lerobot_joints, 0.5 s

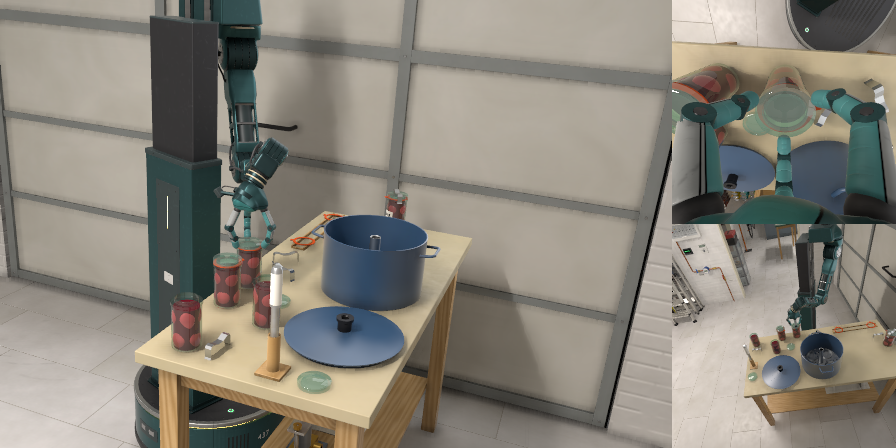R joints 114 17 104 -38 -102 -125, -146 -336 132, 0 0 -100, 100 -8 0, 68, tips 0 -41 153, 37 22 152, -37 21 153. Torso joints 699. Base. Camera -1260 -1636 793, 70 63 -33, 68 -73 7
{"j1.pos": 114.4, "j2.pos": 17.0, "j3.pos": 104.2, "j4.pos": -38.2, "j5.pos": -102.1, "j6.pos": -124.7, "grip.pos": 46, "thumb_x.pos": 0.0, "thumb_y.pos": -40.6, "thumb_z.pos": 152.6, "index_x.pos": 37.4, "index_y.pos": 21.6, "index_z.pos": 152.5, "middle_x.pos": -37.0, "middle_y.pos": 21.4, "middle_z.pos": 152.8, "t1.pos": 699.1, "forward.pos": 0.0, "left.pos": 0.0, "turn_left.pos": 0.0}

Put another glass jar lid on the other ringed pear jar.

{"j1.pos": 113.4, "j2.pos": 17.5, "j3.pos": 108.0, "j4.pos": -39.1, "j5.pos": -104.5, "j6.pos": -128.7, "grip.pos": 56, "thumb_x.pos": 0.0, "thumb_y.pos": -50.7, "thumb_z.pos": 152.5, "index_x.pos": 45.1, "index_y.pos": 26.3, "index_z.pos": 152.5, "middle_x.pos": -45.2, "middle_y.pos": 26.3, "middle_z.pos": 152.9, "t1.pos": 699.1, "forward.pos": 0.1, "left.pos": 0.0, "turn_left.pos": 0.0}
